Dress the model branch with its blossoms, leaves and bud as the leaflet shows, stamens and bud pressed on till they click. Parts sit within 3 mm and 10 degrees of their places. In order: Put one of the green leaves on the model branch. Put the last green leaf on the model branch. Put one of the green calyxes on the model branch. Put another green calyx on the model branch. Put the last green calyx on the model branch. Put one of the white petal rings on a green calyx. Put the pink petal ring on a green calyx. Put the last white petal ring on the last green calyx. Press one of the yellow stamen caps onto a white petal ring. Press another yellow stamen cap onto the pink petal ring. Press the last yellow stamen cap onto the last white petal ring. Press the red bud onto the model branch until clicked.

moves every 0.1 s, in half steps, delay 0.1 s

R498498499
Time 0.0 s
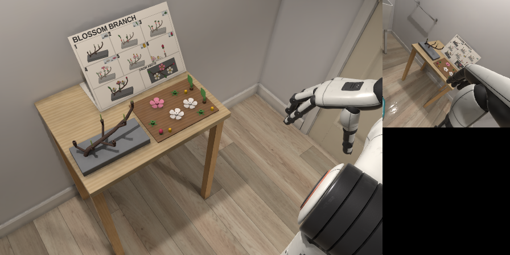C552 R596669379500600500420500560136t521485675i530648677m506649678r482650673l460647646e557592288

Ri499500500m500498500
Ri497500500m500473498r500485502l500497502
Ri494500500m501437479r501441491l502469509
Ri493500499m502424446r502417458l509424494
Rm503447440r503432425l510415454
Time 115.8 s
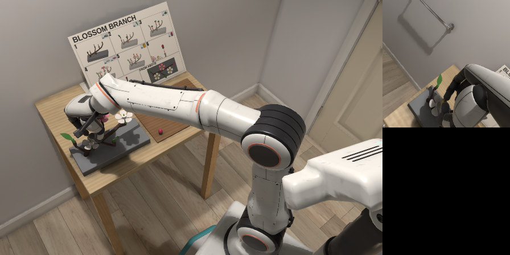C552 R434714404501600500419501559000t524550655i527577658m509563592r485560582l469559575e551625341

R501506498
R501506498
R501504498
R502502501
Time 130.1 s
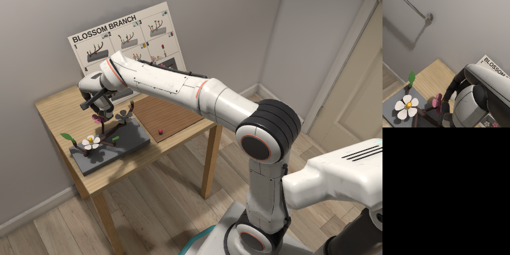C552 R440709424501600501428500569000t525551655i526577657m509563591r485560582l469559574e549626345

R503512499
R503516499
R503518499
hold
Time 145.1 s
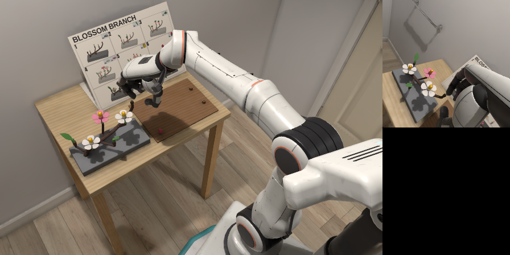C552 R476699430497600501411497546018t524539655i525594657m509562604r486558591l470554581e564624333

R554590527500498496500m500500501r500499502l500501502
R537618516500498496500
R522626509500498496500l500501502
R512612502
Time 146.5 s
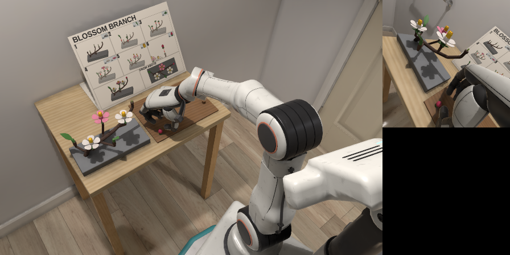C552 R488739436500600500410500544018t524539655i525594657m509562605r486557594l470555585e558625346

R500514496
R500522494t500504500i500494500
R500524494t500502500i501495500
R500520496i501495500
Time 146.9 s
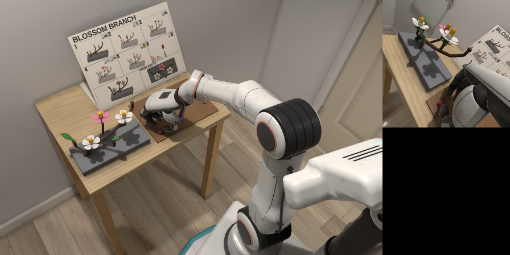C552 R488742435500600500410500544010t524544655i525588657m509562605r486557594l470555585e558625347

R501516498t500502500i501494500
R501508498t500503500i500495500
Rt500504500i500495500
Rt500504500i500494500
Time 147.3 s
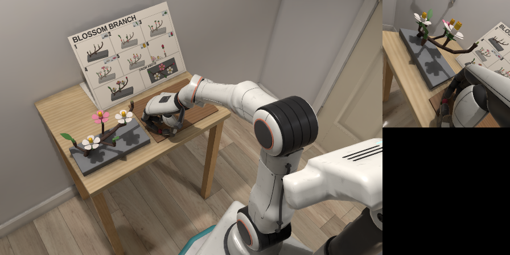C552 R488746435500600500410500544005t524546655i526583657m509562605r486557594l470555585e557625348

Rt500504500i501494500
Rt500499500i500499499
Rt500502499i500498498m500500499r500500499l501500499
Rt500504498i500496497m500500495r500500496l501501496
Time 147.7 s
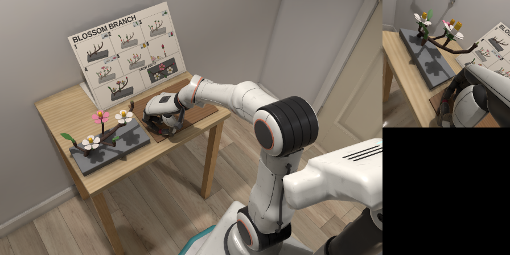C552 R488745435500600500410500544001t524548655i526579658m509562605r486557594l470555585e557625348

Ri501497498
Rt501505498i501496498m500500495r500500496l501501496
Rm500500496r500500496l500501497
Rm500500496r500500496l500501497
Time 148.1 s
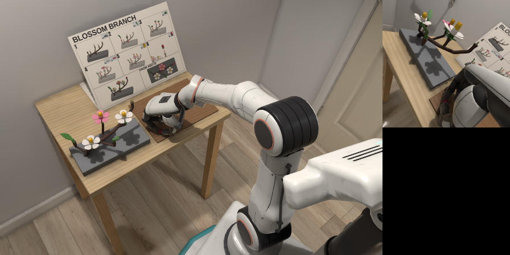C552 R488746435500600500410500544001t524549655i526579657m509562599r486557589l470557580e557625348

R500490500m500500496r500501496l500501497
R500474500m500500496r500501496l500501497
R500448500
R498420499m500501497r499501498l500501498
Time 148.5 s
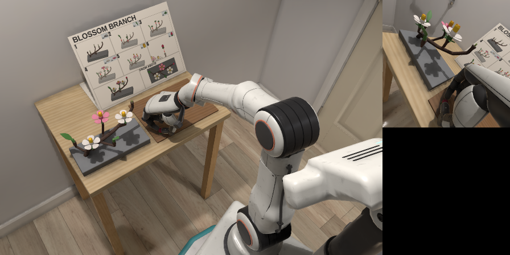C552 R487742435500600500410500544001t525549655i526579657m509562594r486558584l470558576e559624345

R491394501500502500500
R482380502498504499500r499502498
R468380505
R447388510499502497500
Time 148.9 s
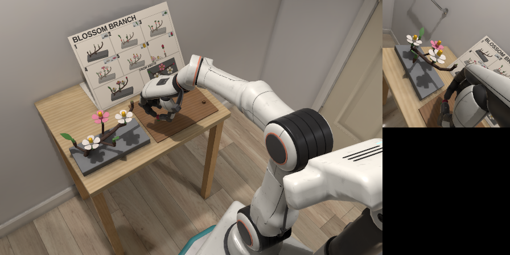C552 R485722435499600501411499545001t525549655i526579657m509563591r486559582l469559574e562624338

R433408513499502497500
R427432511498502499500
R441460509500502500500
R461484507
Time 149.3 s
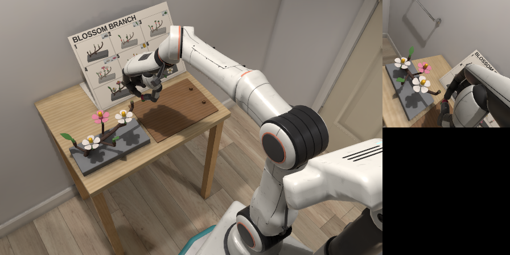C552 R472701437501600500412501547001t525549655i526579657m509563591r485560581l469559574e559624342

R480494503
hold
R501498498
hold
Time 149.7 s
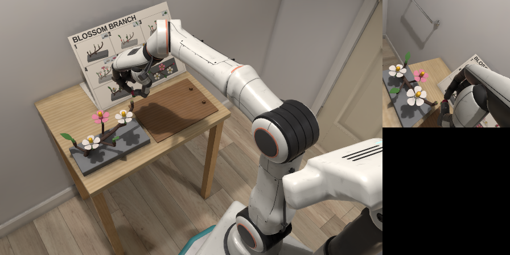C552 R466699438501600500412501547001t525549655i526579657m509563591r485560581l469559574e556625345

hold
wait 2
R499500497
R496502494498500499500
R494504493
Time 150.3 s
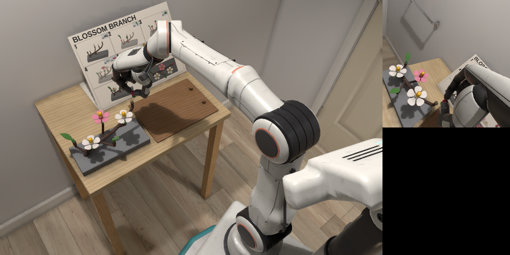C552 R466699438500600500412500547001t525549655i526579657m509563591r485560581l469559574e556625344

R494504493
R496504494
R498504495499500497500
R500506496
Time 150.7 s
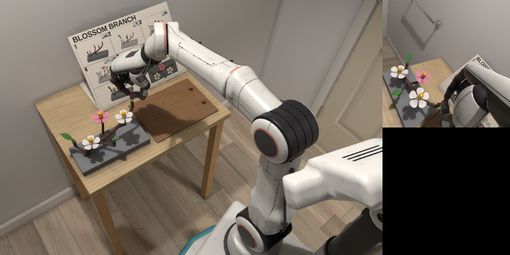C552 R465701437501600499412501547001t525549655i526579657m509563591r485560581l469559574e556625345

R499506497500500500500
R501506498
hold
R500502500
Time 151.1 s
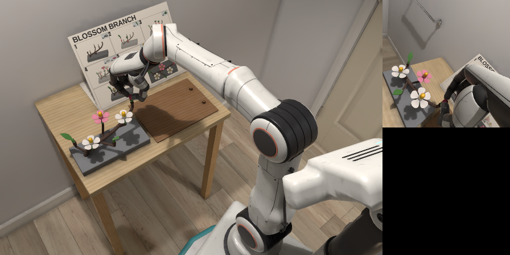C552 R464702436502600499412502547001t525549655i526579657m509563591r485560581l469559574e556625345

R500502500
R502504501
R503504499
R503504499i500496499
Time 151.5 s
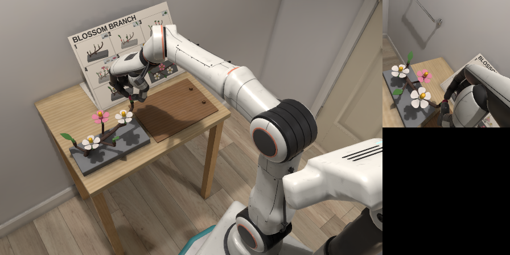C552 R464703436502600499412502547001t525549655i526579657m509563591r485560581l469559574e556625345

R501504498
hold
hold
hold
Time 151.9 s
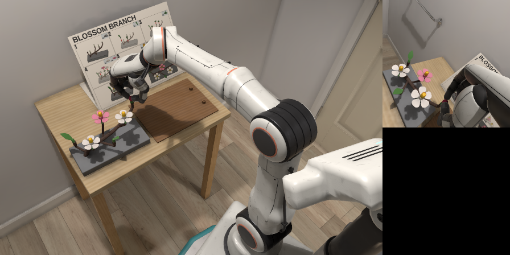C552 R464704436502600499412502547001t525549655i526579658m509563591r485560581l469559574e556625345

R502504501
R502510501
R503516499
R501520498
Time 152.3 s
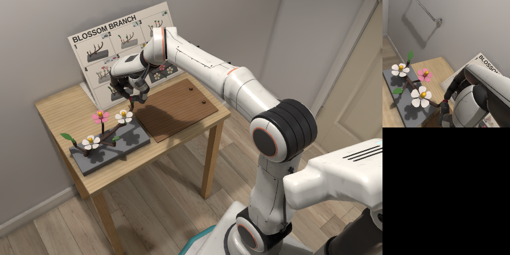C552 R464704437502600499412502547001t525548655i526579657m509563591r485560581l469559574e556625345

R501520498
hold
hold
hold
R500506500
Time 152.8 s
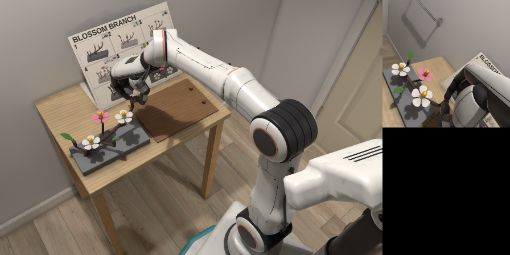C552 R464705436501600499412502547001t525548654i526578656m509563591r485560581l469559574e556625345

R502498501
R503492499
R500490500
R500492500i501497499
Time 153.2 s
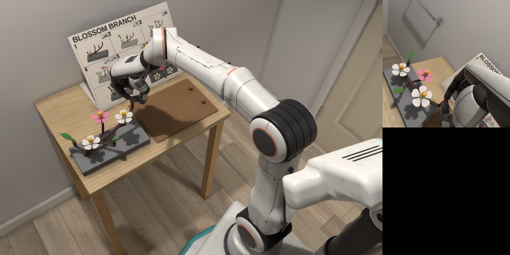C552 R464704436502600499412502547001t525548655i526579658m509563591r485560581l469559574e556625345

Rm500500501r500500501
Rt501506497
Ri500497498r500501500
Rt500504498i500498499
Rt500501499i500499499r500500499
Rt500499500i500501500r500499500
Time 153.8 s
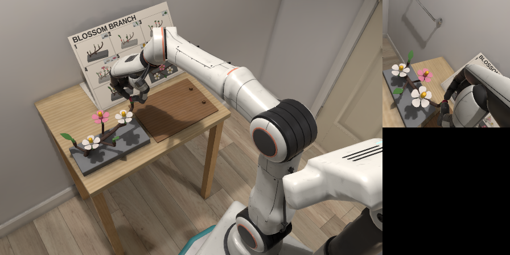C552 R464704436502600499412502547001t525548655i526579658m509563592r486560582l469559574e556625345

Rt500498500i500502500
Rt500498500i500503500
Rt500496500i499506500m500499502r500499502l500499502
R503498499t500492500i499511500m500499507r500499506
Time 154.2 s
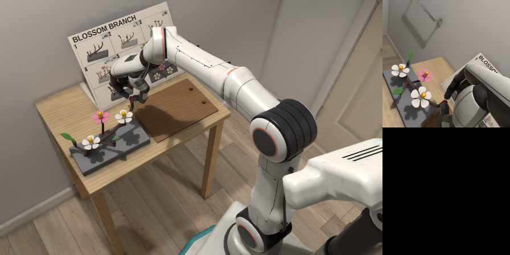C552 R464704436502600499412502547005t525546655i526582657m509563593r486559582l469559575e556625345

R503488499t499488500i498515499m500500509l501497505
R503474497t498487502i498515499m500500509l501499504
R512464492t499492501m500500506r500500503
R526460482t500498499r500500503l500500502
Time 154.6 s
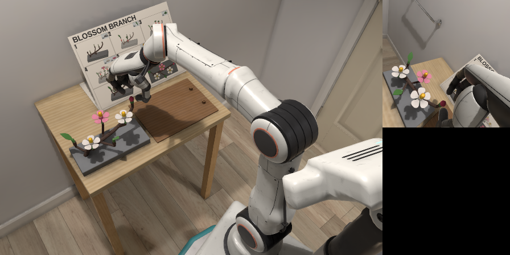C552 R465700436502600499412502547026t523533656i524599656m509562603r486558588l469556579e556625345

R547458467m500500502r500500503l500500502
R565460452t500501499r500500503l500500502
R577462444r500500503l501500502
R580466443i500499500r500499502l501500502
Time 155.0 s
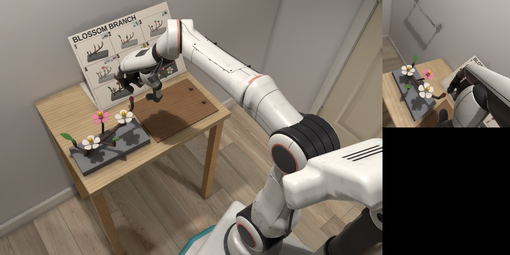C552 R476692428501600500412501547028t523532655i523601656m509562605r486558592l469557582e563624335

R569470449
R556476459l500499502
R538484474
R524490483
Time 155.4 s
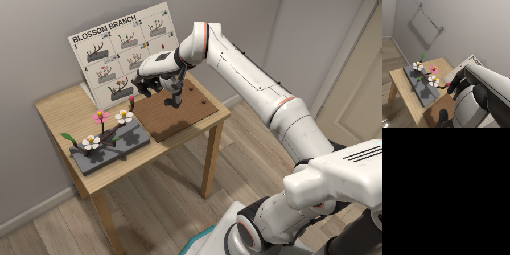C552 R490686417501600500412500547027t523532655i523600656m509562605r486557594l469556585e573626318

R512496492
hold
hold
hold
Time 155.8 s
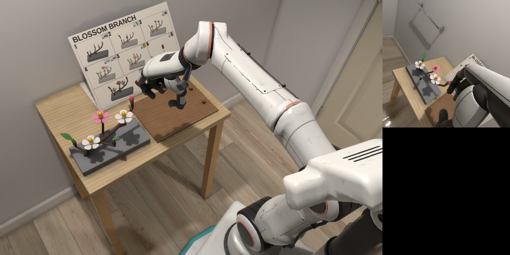C552 R492685416502600499412502547027t523532655i523600656m509562605r486557594l469555585e573626317

hold
hold
hold
hold
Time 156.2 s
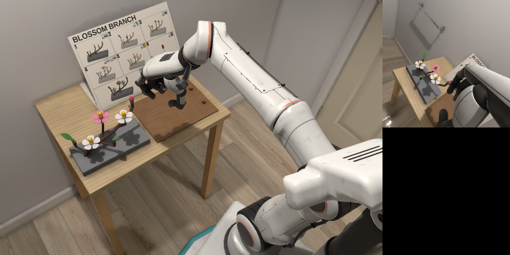C552 R492685416502600499412502547027t523532655i523600656m509562605r486557594l469555585e573626318

hold
hold
hold
hold
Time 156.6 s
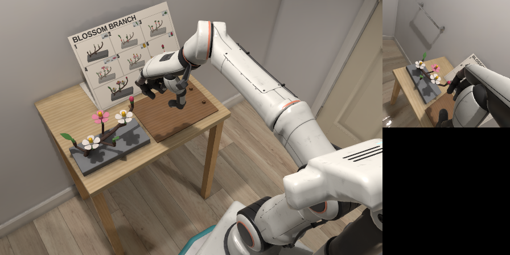C552 R492685416502600499412502547027t523532655i523600656m509562605r486557594l469555585e573626318

done
